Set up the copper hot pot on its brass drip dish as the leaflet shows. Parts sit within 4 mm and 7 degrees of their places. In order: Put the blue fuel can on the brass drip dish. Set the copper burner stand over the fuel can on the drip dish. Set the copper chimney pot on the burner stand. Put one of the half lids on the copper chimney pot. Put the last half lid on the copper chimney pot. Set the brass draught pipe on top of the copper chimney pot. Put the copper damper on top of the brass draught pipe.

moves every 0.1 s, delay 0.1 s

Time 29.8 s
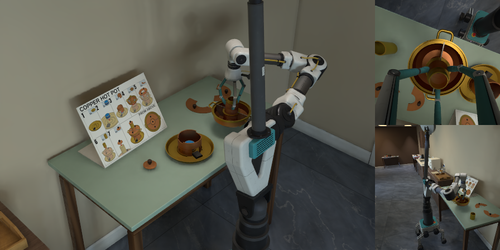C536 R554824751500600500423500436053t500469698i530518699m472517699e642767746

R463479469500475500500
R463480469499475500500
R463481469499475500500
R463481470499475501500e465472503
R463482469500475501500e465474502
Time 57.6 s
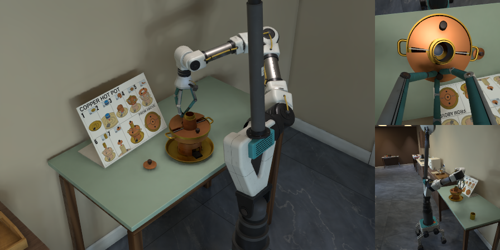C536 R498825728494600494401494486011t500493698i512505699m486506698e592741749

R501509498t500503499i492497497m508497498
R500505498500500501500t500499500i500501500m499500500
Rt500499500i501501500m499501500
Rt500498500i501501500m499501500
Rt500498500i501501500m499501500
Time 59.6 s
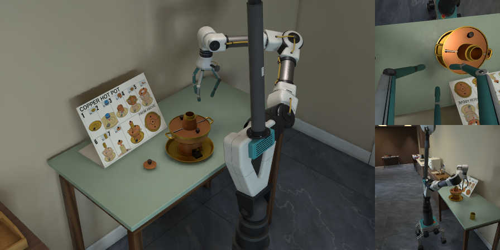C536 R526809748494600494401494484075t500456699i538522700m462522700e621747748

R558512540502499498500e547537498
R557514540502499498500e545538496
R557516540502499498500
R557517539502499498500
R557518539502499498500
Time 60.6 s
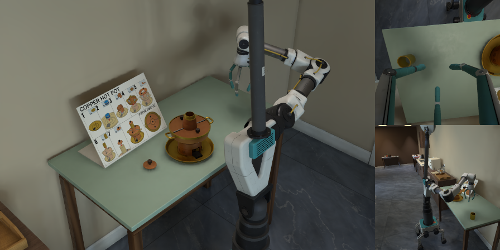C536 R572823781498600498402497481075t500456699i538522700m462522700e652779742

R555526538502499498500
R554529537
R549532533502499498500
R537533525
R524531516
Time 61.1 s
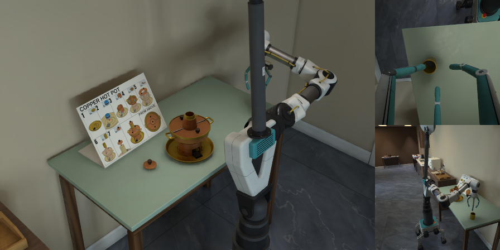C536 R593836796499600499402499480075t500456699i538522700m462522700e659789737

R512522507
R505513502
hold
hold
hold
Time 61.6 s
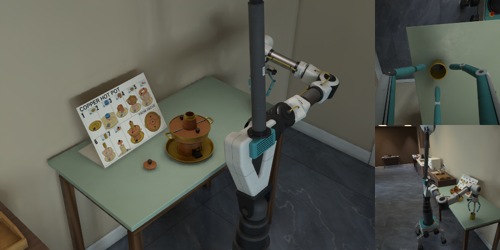C536 R596842798500600500402500480075t500456699i538522700m462522700e660791735

R499505498
R499513497t500502500i498499500m502499500
R499521497t500503500i496498500m504498500
R500524497t500509499i489494498m511494498
R500520498t500504500i497498500m503498500
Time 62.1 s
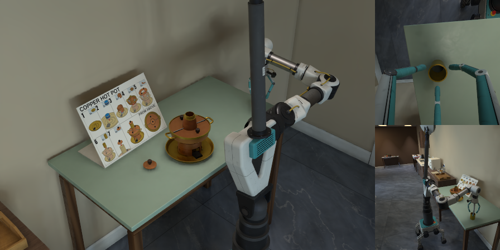C536 R596848798500600500402500480065t500460699i533519699m466520699e661791734

R500512498t500504500i496498500m504498500
R500505498t500503501i497498501m503498501
hold
Rt500504500i496498500m504498500
Rt500505500i501500500m500501500
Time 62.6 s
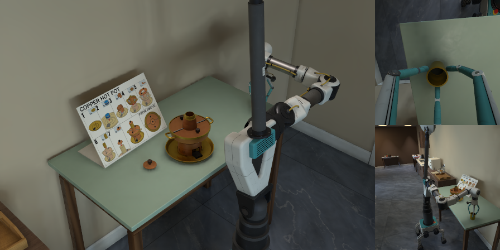C536 R596851798500600500402500480053t500467699i529517700m471517700e662792734

Rt500505500m499500500
Rt500506499i490494498m510494498
R499493498t500512496i478488494m521487494
R498484497t500519494i470483490m529483490
R490472490i472485491m529485491
R479461479
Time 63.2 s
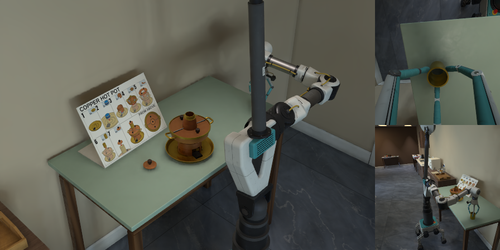C536 R596848797500600500402500480049t500470698i527515699m472515699e661791734

R468456469i472486491
R460455461
R456458457
R453460455
R452462454
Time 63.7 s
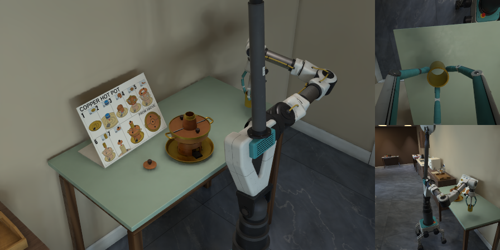C536 R580832783500600500402500480049t500470698i527516699m472516699e656785739

R451463453t500517496i471486491m529486491
R451465452e475469514
R451466452e473464513
R451466453
R451467452i471487491m529487491
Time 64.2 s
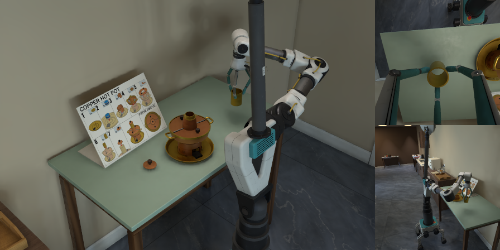C536 R560818765501600500402501479049t500470698i527516699m472516699e645771745

R451468452
R451469452
R450469451
R450469451e457457502
R449470451e455457499
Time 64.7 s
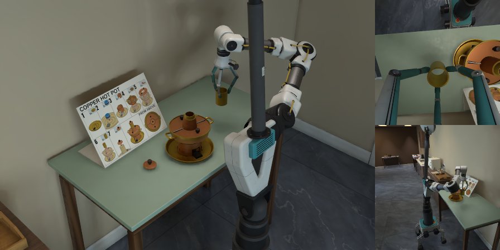C536 R540806746501600500402501480049t500471698i527516699m472516699e628754748

R449470451i471488491m529488491e453458496
R449472451e451460493
R449474451e449463491
R449477450e449466488
R449481450e448471487
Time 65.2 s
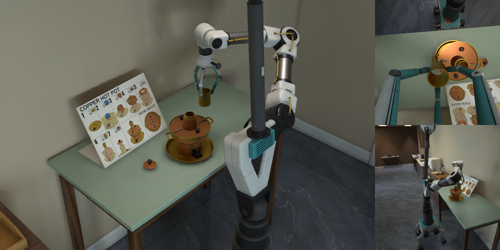C536 R519795727501600500402501480049t500471698i527517699m472516699e607736745

R456491456e455479489
R466504467e468488493
R480511479t500516496m530489491e481498499
R491511489e492503502
R497507496e498504503
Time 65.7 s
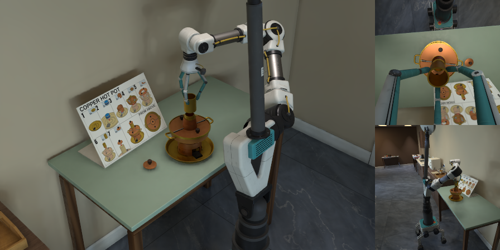C536 R506796714501600500402501480049t500471698i527517699m473517699e593730742

hold
Ri470489491
hold
hold
R502503498500500502500
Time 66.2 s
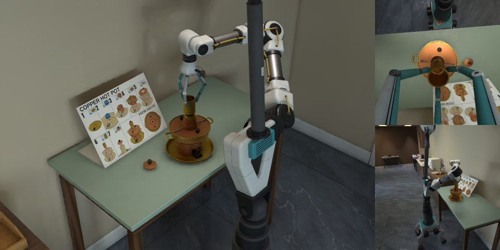C536 R506797714500600500402500480049t500471698i527517699m473517699e592730742

R503507498499500503500
R503511498
R502512499
R501513499
R500512498t500511498i477491494m523491494
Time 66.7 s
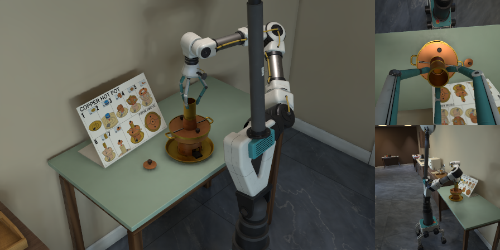C536 R506802714498600499402498480049t500471698i527517699m473517699e595733744

R500509498t500504499i492497498m508497498
R500505498t500499500i501500500m499500500
Rt500499500i501501500m499501500
Rt500498500i501501500m499501500
Rt500498500i501501500m499501500
Rt500494500i504502500m496502500
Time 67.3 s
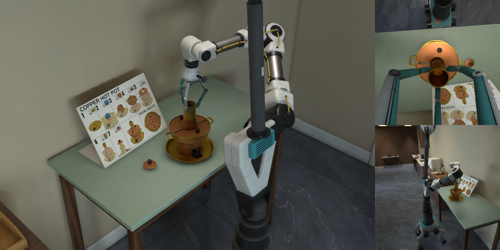C536 R506804714498600499402497480055t500469698i530519700m470519700e594734745

Rt500493501i505502500m495502500
Rt500494501i504501500m496501500
R500498498t500496501
R500489498
R499479498
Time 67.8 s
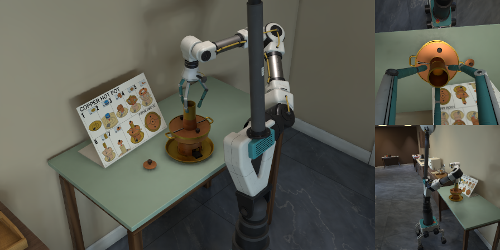C536 R506804714498600499402497480066t500461699i534520700m466520700e594734744

R491468492e493486490
R481463485t500502500i498499500m502499500
R465468474501499499500t500508500i493496500m507496500
R451479465t500512500i490494500m510494500e448480477
R442493459t500501500i499499500m501499500e438484475
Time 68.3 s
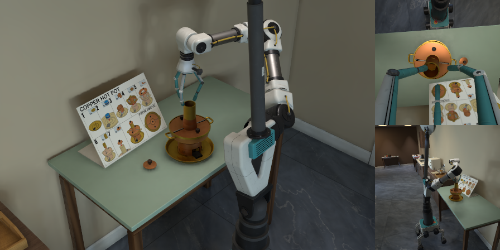C536 R498792708498600499402498479052t500468700i528517700m471517700e584727738

R439503457500500499500t500506498i492495498m508495498e436490474
R440513458t500502500i498499500m502499500e437497475
R444523460t500504500i496498500m504498500e440504477
R450537465500500500500i499499500m501499500e445511481
R457547469t500509498i487492497m513493497e451516486
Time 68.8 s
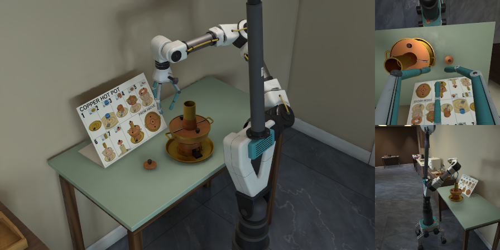C536 R474798692500600499402500479042t500472699i523514699m476514699e559725727

R465557475t500501500i499499500m501499500e458520491
R472564480t500508498i491495498m509495498
R480569485t500496501i507504502m494503502
R485571489e472529502
R490572492e474529502
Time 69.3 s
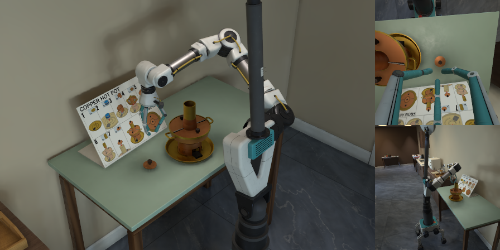C536 R462824685500600499402500479036t500475699i521512699m480512699e543734725

R494571493e477528502
R497563495m499501500
R499553496500500500500
R500535498
R500520499
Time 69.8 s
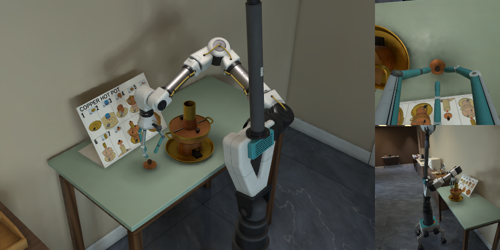C536 R461848683501600499402500479040t500473699i523513700m477513699e536744726

R500508499
hold
hold
hold
R500505498
R500511498t500502500i497499500m502499500
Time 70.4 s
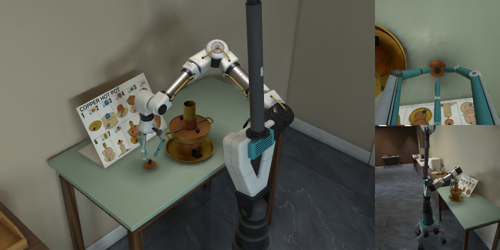C536 R461851683500600499402500479040t500473699i523513700m477513699e535745726

R500518498t500504500i496498500m504497500
R500521499i496497500e495508500
R500517499t500504500i496497500m504498500e495508500
R500511499t500504500i496497500m504498500
Rt500504500i495498500m504498500
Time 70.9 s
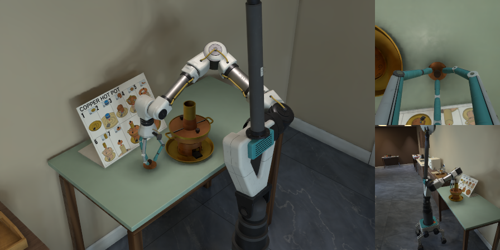C536 R460858683500600499402500479029t500479699i518510700m482510699e533748726

Rt500504500i495498500m504498500
Rt500504500i496498500m504498500
Rt500504500i496497500m504498500
Rt500504501i496497500m504498500
Rt500501500i498499499m502499499
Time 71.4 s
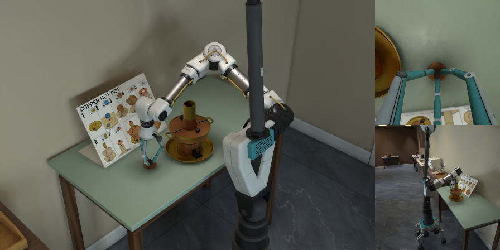C536 R461859683500600499402500479017t500484699i512507700m487508700e533749726

R500494498t500507497i489494495m511494495
R500486498t500514494i480489491m520488491
R501471499t500518493i476486489m524486489
R502456500e512482500
R503443501e516476499
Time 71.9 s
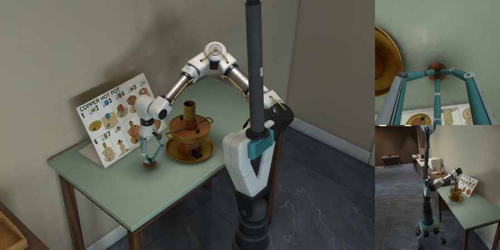C536 R461853683500600499402500479014t500486698i511506699m488507699e535746726

R504435501e518472497
R507432502e520473498
R509431504e524474500
R513432507e525476501
R516433510e527477502
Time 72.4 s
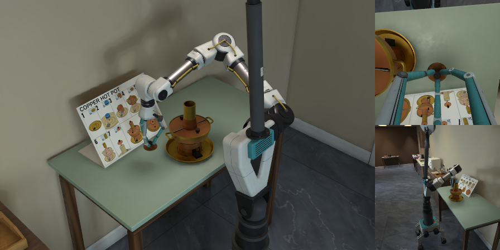C536 R463828685500600499402500479014t500486698i511506699m488507699e544734726

R520435512e530478503
R525437515e533480505
R530441519e536483508
R535446523e541485511
R541453526i476488489e545489514
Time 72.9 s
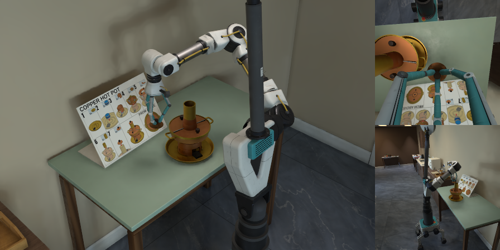C536 R472803691500600499402500479014t500486698i511506699m488507699e559725728

R545459529e548493516
R549466532e550497517
R552471534e553501518
R552477534e553506519
R552485533e553510519
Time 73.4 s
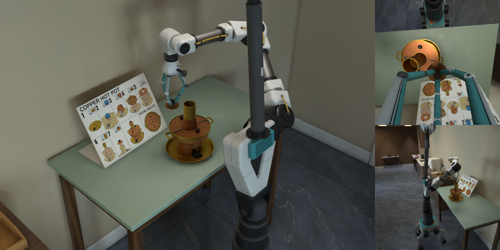C536 R491788704500600499402500479014t500487698i511507699m488507699e580724735

R544497528e545513517
R531511520
R518517510
R507515503
R502509499
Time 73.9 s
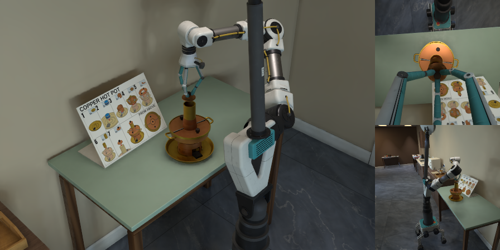C536 R506789714500600499402500479014t500487698i511507699m488507699e592728740

hold
hold
hold
hold
R500503498500500501500
R500508498499500502500
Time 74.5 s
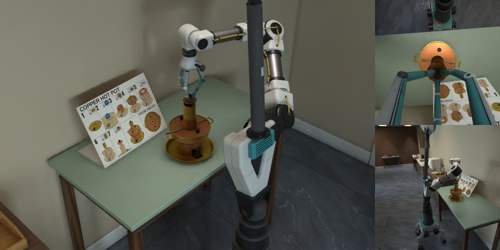C536 R506791714500600499402500479014t500487698i511507699m488507699e592729741

R500512498
R501512498t500512496i482490493m518490493
R500509498t500504499i494497498m506496498
R500505498t500499500i501500500m499500500
Rt500499500i501501500m499501500
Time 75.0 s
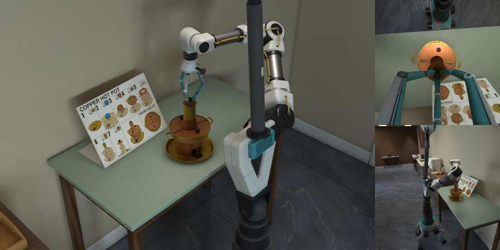C536 R506796714499600498402498479015t500486698i511507699m487507699e593731742

Rt500498500i501501500m499501500
Rt500498500i502501500m498501500
Rt500494500i506503500m495503500
Ri506503500
Rt500496501
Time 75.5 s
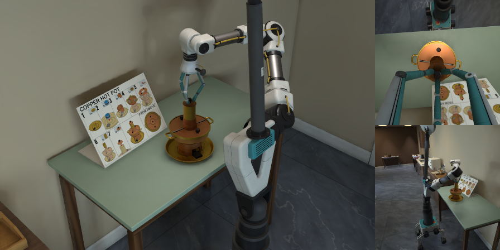C536 R506796714499600498402498479026t500480699i516510700m483510699e593731742

R500494498t500496501i504502500m496502500
R500486498t500491501i508504500m492504500
R502473498t500486500i512507500m488507500e504491494
R505460498t500484500i514508500m486508500e506487491
R516456500501500500500
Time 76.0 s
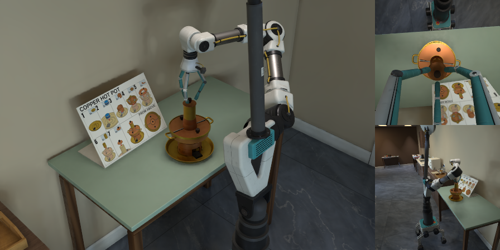C536 R506791714499600498402498479053t500466700i528516700m471516700e594729741

R532460502501500499500
R542471503
R544481503501500498500
R535488503
R522493501
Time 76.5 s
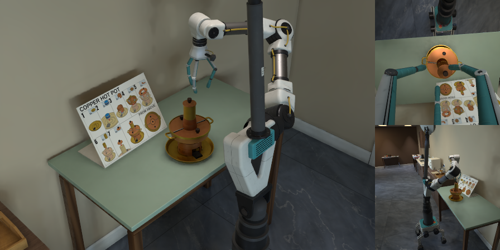C536 R519778716499600499402499479069t500459700i535520700m464521699e605728740

hold
R504498498
hold
hold
hold
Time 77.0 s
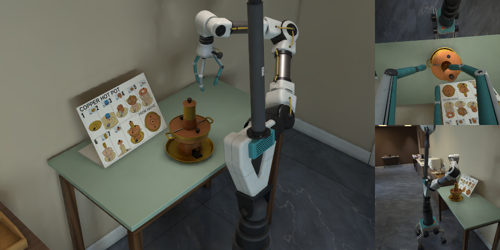C536 R523777716500600500402500479069t500459700i535520700m464521699e607729740

hold
hold
hold
hold
hold
